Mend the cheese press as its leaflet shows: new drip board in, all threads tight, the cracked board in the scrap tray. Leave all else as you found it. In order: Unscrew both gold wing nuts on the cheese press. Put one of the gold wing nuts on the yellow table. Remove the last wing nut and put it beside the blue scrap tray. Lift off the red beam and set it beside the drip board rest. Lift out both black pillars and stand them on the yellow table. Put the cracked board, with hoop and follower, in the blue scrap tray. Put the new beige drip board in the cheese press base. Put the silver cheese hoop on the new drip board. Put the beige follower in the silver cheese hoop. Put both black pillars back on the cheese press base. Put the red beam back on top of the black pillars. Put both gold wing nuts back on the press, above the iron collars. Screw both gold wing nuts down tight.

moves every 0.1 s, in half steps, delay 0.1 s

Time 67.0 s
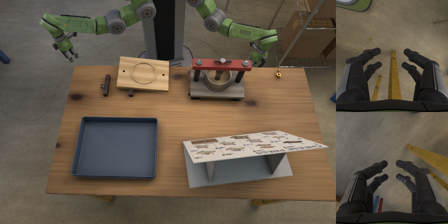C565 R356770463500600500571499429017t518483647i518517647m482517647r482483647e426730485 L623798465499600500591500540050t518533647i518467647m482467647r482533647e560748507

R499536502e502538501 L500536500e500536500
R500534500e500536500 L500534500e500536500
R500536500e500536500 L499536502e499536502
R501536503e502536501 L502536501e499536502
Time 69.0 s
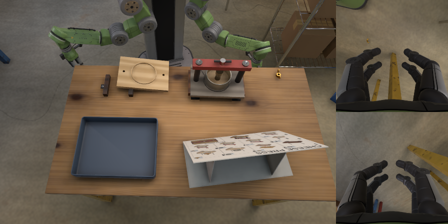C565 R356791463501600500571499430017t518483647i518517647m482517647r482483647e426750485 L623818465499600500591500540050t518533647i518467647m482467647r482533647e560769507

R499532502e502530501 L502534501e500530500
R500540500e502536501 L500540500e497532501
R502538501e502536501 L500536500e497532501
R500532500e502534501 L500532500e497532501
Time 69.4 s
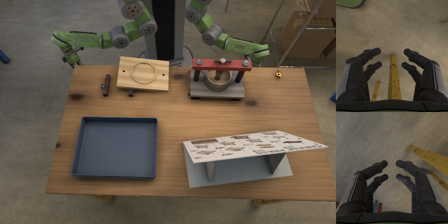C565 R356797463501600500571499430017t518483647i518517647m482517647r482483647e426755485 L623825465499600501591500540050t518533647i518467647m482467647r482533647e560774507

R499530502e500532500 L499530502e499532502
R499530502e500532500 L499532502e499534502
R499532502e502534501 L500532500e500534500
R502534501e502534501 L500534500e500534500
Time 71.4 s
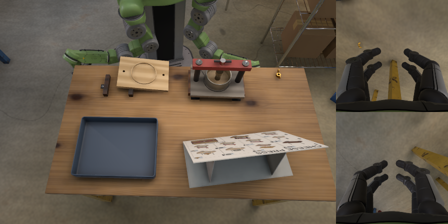C565 R356834463501600500571499429017t518483647i518517647m482517647r482483647e426793486 L623861465499600500591500540050t518533647i518467647m482467647r482533647e560811507

R501530503e502532501 L500530500e499532502
R499530502e500532500 L500530500e499532502
R500530500e500532500 L500530500e499532502
R500530500e500530500 L500530500e499532502
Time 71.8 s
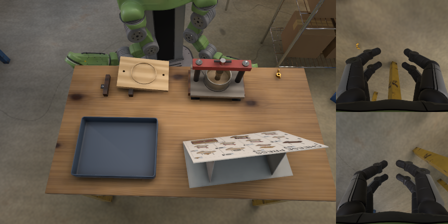C565 R356841463500600500571499430017t518483647i518517647m482517647r482483647e426800486 L623868465499600500591500540050t518533647i518467647m482467647r482533647e560818507

R500530500e502530501 L499530502e500532500
R500532500e502532501 L499532502e499532502
R500530500e502534501 L500532500e499532502
R499528502e500532500 L500530500e500530500
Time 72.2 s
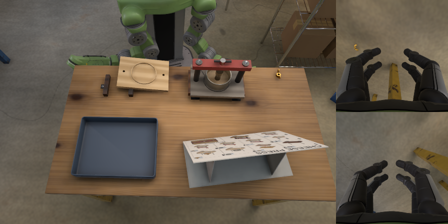C565 R356848463501600500571499429017t518483647i518517647m482517647r482483647e426807485 L623875465499600500591500540050t518533647i518467647m482467647r482533647e560825507

R499528502e500530500 L502528501e500530500
R500530500e502530501 L502530501e500530500
R502530501e502530501 L500530500e499530502
R502530501e502530501 L500530500e497530501
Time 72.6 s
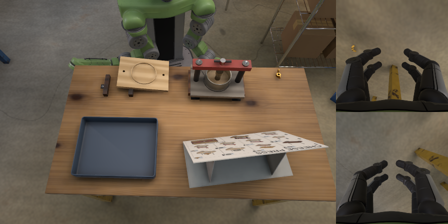C565 R356854463500600500571499430017t518483647i518517647m482517647r482483647e426813486 L623882465499600500591500540050t518533647i518467647m482467647r482533647e560831507

R500528500e500530500 L500528500e499530502
R500530500e500532500 L500530500e499530502
R499530502e500530500 L500530500e499530502
R499530502e500528500 L499530502e499530502
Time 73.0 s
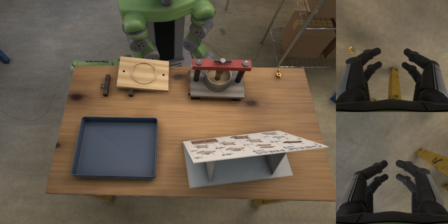C565 R356861463500600500571499430017t518483647i518517647m482517647r482483647e426820486 L623888465499600500591500540050t518533647i518467647m482467647r482533647e560838507

R500526500e500528500 L500526500e499530502
R500526500e500530500 L500526500e500530500
R500528500e500530500 L500528500e500530500
R500532500e502530501 L500532500e499530502
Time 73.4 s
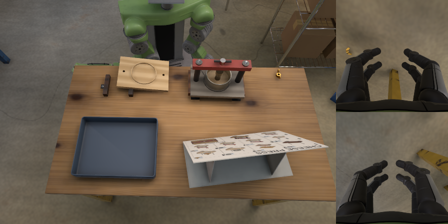C565 R356866463500600500571499430017t518483647i518517647m482517647r482483647e426824486 L623893465499600500591500540050t518533647i518467647m482467647r482533647e560843507

R500530500e502530501 L500530500e499528502
R500526500e500528500 L500528500e500528500
R499522502e500526500 L502524501e500528500
R499518502e500524500 L502518501e500526500
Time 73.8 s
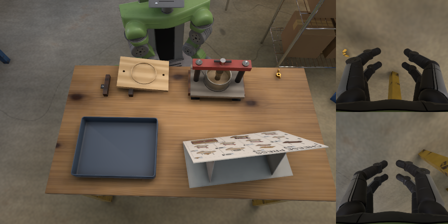C565 R356873463500600500571499430017t518483647i518517647m482517647r482483647e426832485 L623901465499600501591500540050t518533647i518467647m482467647r482533647e560850507

R500512500e500516500 L500510500e500518500
Re500506500 Le500508500
hold
hold
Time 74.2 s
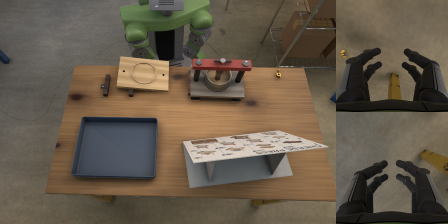C565 R356875463501600500571499429017t518483647i518517647m482517647r482483647e426834485 L623902465499600500591500540050t518533647i518467647m482467647r482533647e560853507

L482508481500496500500
L461516459500492500500
L443522441500488500500
L432526429498484499500
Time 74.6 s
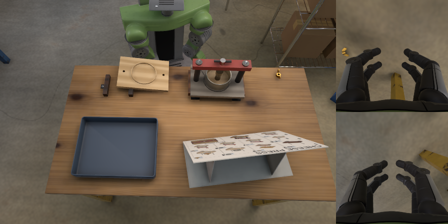C565 R356875463501600500571499430017t518483647i518517647m482517647r482483647e426834485 L616905458500600501589500545050t518533647i518467647m482467647r482533647e557854506

L430528426498482499500
L430528426498480499500
L428528425499478502500
L428526425497478501500
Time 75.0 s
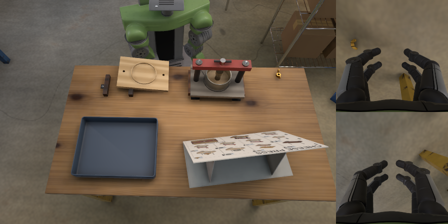C565 R356875463500600500571499430017t518483647i518517647m482517647r482483647e426834485 L600912442500600501581499558050t518533647i518467647m482467647r482533647e555857503

L430526426497478501500
L430528426497478501500
L430532426497478501500
L431536429497480501500
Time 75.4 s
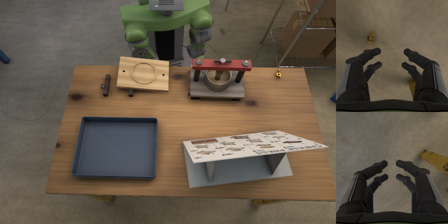C565 R356875463501600500571499430017t518483647i518517647m482517647r482483647e426834485 L584918426500600501571499571050t518533647i518467647m482467647r482533647e553859496

L435546433497482501500
L444556439497484501500
L461560459497486501500
L479554478497490501500
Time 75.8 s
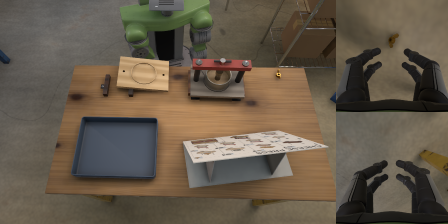C565 R356875463501600500571499430017t518483647i518517647m482517647r482483647e426834485 L572930414500600501562499579050t518533647i518467647m482467647r482533647e552859487

L492532492
L499510497
hold
hold
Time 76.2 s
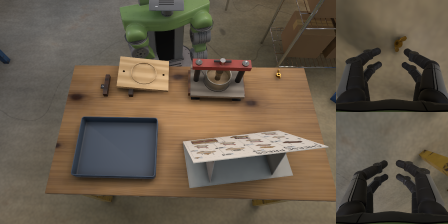C565 R356875463501600500571499430017t518483647i518517647m482517647r482483647e426834485 L571934413500600500560500580050t518533647i518467647m482467647r482533647e552859486

hold
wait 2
L501498498
hold
hold
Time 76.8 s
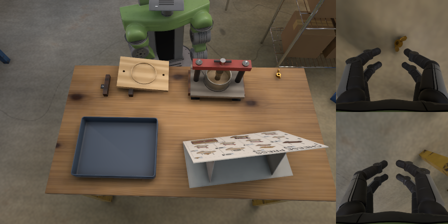C565 R356875463501600500571499430017t518483647i518517647m482517647r482483647e426834485 L571934413500600500560500580050t518533647i518467647m482467647r482533647e552859486

hold
L506514502
L511528505
L511532505500498500500
L507532503
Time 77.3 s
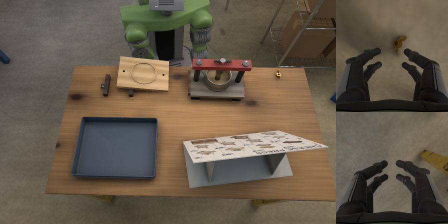C565 R356875463501600500571499430017t518483647i518517647m482517647r482483647e426834485 L572938413500600500560500580050t518533647i518467647m482467647r482533647e553859485

L506528502
L500520500498500499500
L494510498
L489504495
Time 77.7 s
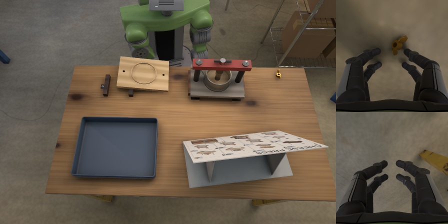C565 R356875463501600500571499430017t518483647i518517647m482517647r482483647e426834485 L573943413500600500559500580050t518533647i518467647m482467647r482533647e553859484

L488498493
L485498494
L486498492
L486498492
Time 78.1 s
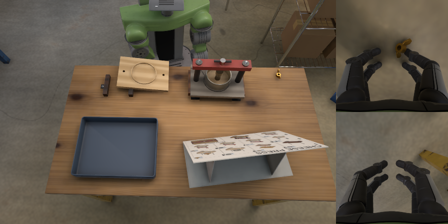C565 R356875463501600500571499430017t518483647i518517647m482517647r482483647e426834485 L570943412500600500560500580050t518533647i518467647m482467647r482533647e552859484

L485498494
L485498494
L485496494
L485494494
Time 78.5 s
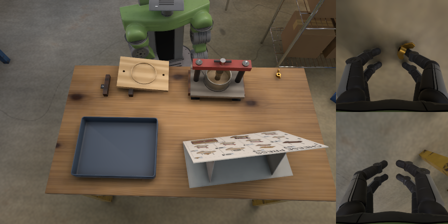C565 R356875463501600500571499430017t518483647i518517647m482517647r482483647e426834485 L567943410500600500560500580050t518534647i518467647m482467647r482533647e551859483

L485494494
L486492492
L486492492
L485492494
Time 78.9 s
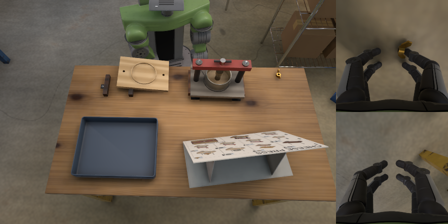C565 R356875463501600500571499430017t518483647i518517647m482517647r482483647e426834485 L564942409500600500560500580050t518534647i518467647m482467647r482533647e551858482

L485492494
L485494494
L486494492
L485494494
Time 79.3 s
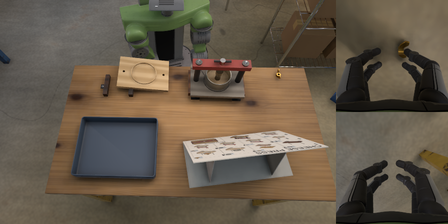C565 R356875463501600500571499430017t518483647i518517647m482517647r482483647e426834485 L561941408500600500559500580050t518534647i518467647m482467647r482533647e549858481

L489488495
L491484496
L494480498
L499478502500502500500
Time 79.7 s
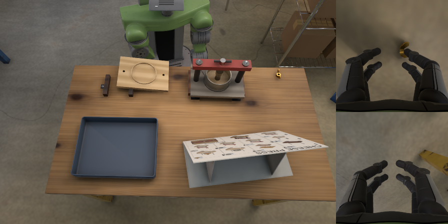C565 R356875463501600500571499430017t518483647i518517647m482517647r482483647e426834485 L558938407500600500559500580050t518534647i518467647m482467647r482533647e549858481

L504474511500518500500
L505474519500536500500
L506484527500546500500
L508494532500548500500
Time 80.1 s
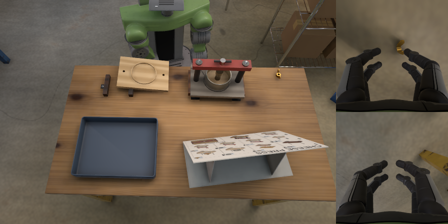C565 R356875463501600500571499430017t518483647i518517647m482517647r482483647e426834485 L559933409500600499573500569050t518534647i518467647m482467647r482533647e548859486

L509500534502544501500
L508500532502538501500
L505500519500522500500
hold
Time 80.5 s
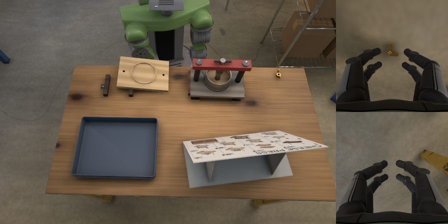C565 R356875463501600500571499430017t518483647i518517647m482517647r482483647e426834485 L561933416500600500590500543050t518534647i518467647m482467647r482533647e548860492

hold
L500498500500500500500
hold
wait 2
L501502503499524502500t500498500i500503499m500503499r500497499
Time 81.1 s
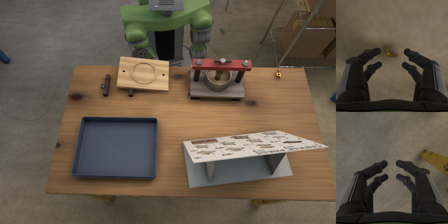C565 R356875463501600500571499430017t518483647i518517647m482517647r482483647e426834485 L561933416500600500591500542050t518534647i518467647m482467647r482533647e548860492

L504504506498550504500t500493499i500511498m500511498r500489498
L503504508498560506500t500498499i500503499m500503499r500497499
L501502507498558506500t500499500i500499500m500498500r500501500
L502502505496558505500t500502501i500495501m500495501
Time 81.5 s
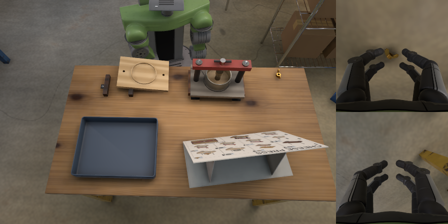C565 R356875463501600500571499430017t518483647i518517647m482517647r482483647e426834485 L561933418497600499600504503042t518530646i518472646m482472646r482528646e549860493

L502502505496558505500
L504502506496558505500
L504502506494558504500
L501504507492560503500
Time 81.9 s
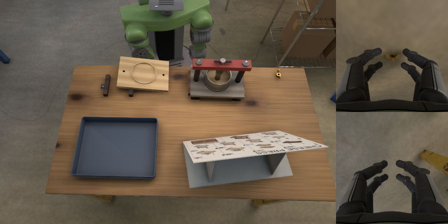C565 R356875463501600500571499430017t518483647i518517647m482517647r482483647e426834485 L562934419492600498592506460046t518531647i518469647m482469647r482531646e549860494

L501504507494556504500
L503502503497534503500
L502498501
hold
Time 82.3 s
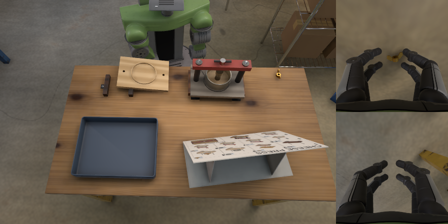C565 R356875463501600500571499430017t518483647i518517647m482517647r482483647e426834485 L562935420490599498578506437046t518531647i518469647m482469647r482531646e550860495

hold
hold
L500510500
L499518497498500499500
L499514497
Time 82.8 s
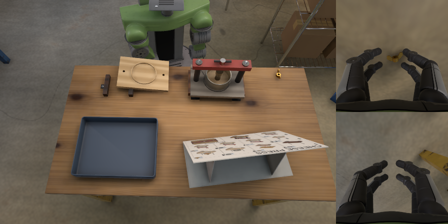C565 R356875463501600500571499430017t518483647i518517647m482517647r482483647e426834485 L562936420490599498578506438046t518531647i518469647m482469647r482531646e550861495

L500508500
L499520502
L500532500
L500522500
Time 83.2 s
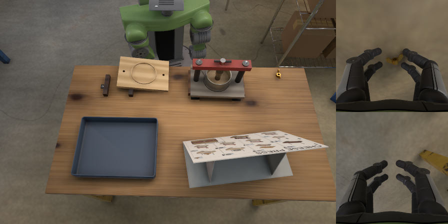C565 R356875463501600500571499430017t518483647i518517647m482517647r482483647e426834485 L562940420490599497578506438046t518531647i518469647m482469647r482531646e550861494

hold
hold
hold
hold
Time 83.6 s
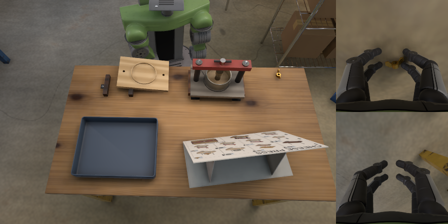C565 R356875463501600500571499430017t518483647i518517647m482517647r482483647e426834485 L562942419490599497578506438046t518531647i518469647m482469647r482531646e550861494

Lt500494500i500506500m500506500r500495501
Lt500489500i500510500m500510500r500490501
Lt500496499i500505499m500505499r500495499
L500500500t500493498i500511497m500511497r500489497
Lt500495498i500509497m500510497r500490497
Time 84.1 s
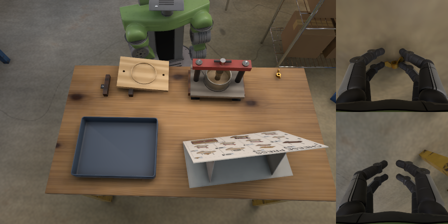C565 R356875463501600500571499430017t518483647i518517647m482517647r482483647e426834485 L562942419490599497578506438030t518523646i518477646m482476646r482524646e550861494

Lt500494499i500509498m500510498r500491498
Lt500496499m500510498r500492498
Li500502500
hold
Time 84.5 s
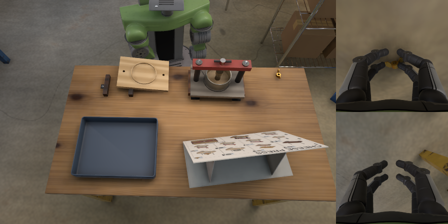C565 R356875463501600500571499430017t518483647i518517647m482517647r482483647e426834485 L562942419490599497578505438015t518517644i518486644m482477646r482522646e550861494

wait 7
L500494500
L500482500
L500480500t500501501i500499501m500507498r500494499
Lr500495499
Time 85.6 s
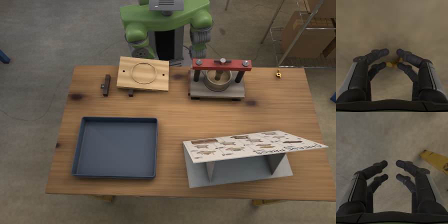C565 R356875463501600500571499430017t518483647i518517647m482517647r482483647e426834485 L562940419491599497578505438015t518517644i518486644m482480646r482521645e550861495

hold
Lt500503502i500495502m500500501r500499501
Lt500503501i500495502
hold
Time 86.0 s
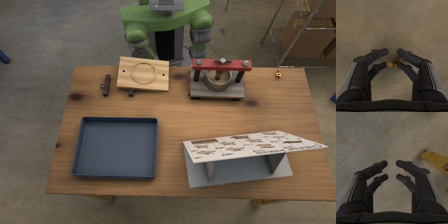C565 R356875463501600500571499430017t518483647i518517647m482517647r482483647e426834485 L562939419490599497578506438020t518519646i518483646m482481646r482520646e550861494

hold
hold
hold
L500490500
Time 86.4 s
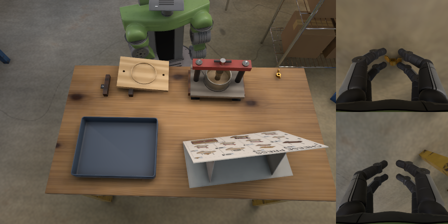C565 R356875463501600500571499430017t518483647i518517647m482517647r482483647e426834485 L562939419490599497578506438025t518521646i518480647m482480647r482520647e550861494

L500484500500496500500
L501482498502474501500
L500488496504450502500
L501490492504438502500
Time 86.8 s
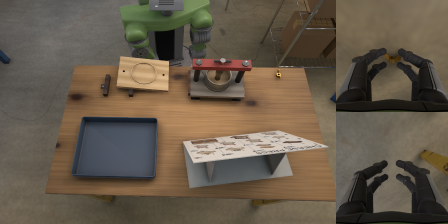C565 R356875463501600500571499430017t518483647i518517647m482517647r482483647e426834485 L562936419491600496588506454025t518521646i518480647m482480647r482520647e550861495

L501494492504438500500
L499496491504438500500
L500498489504436500500
L502498490504436500500
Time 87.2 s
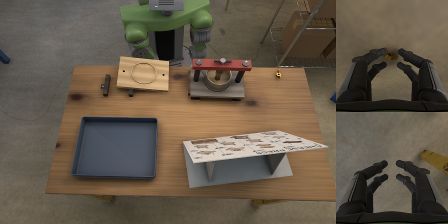C565 R356875463501600500571499430017t518483647i518517647m482517647r482483647e426834485 L562935417493600496600507500025t518521646i518480647m482480647r482520647e550861494

L501500492504438500500
L499500491505438498500
L500498489505436498500
L500500489505436498500
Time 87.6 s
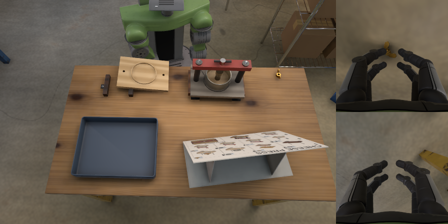C565 R356875463501600500571499430017t518483647i518517647m482517647r482483647e426834485 L562935415496600497589505545025t518521646i518480647m482480647r482520647e550860491

L500500489503438497500
L501498487504438495500
L501498487506442496500
L501500492503462497500
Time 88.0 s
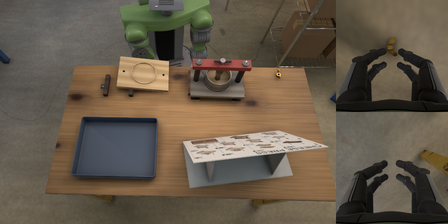C565 R356875463501600500571499430017t518483647i518517647m482517647r482483647e426834485 L563936412500600500560500580025t518521646i518480647m482480647r482520647e550859487

hold
hold
L500498500
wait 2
L499508502499502502500
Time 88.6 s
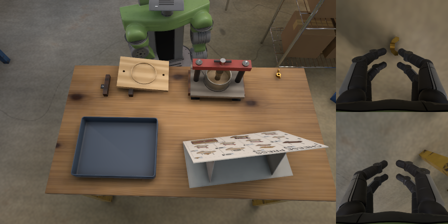C565 R356875463501600500571499430017t518483647i518517647m482517647r482483647e426834485 L563936412500600500555500584025t518521646i518480647m482480647r482520647e550859486

L499520502
L499528502
L498528499
L500524500
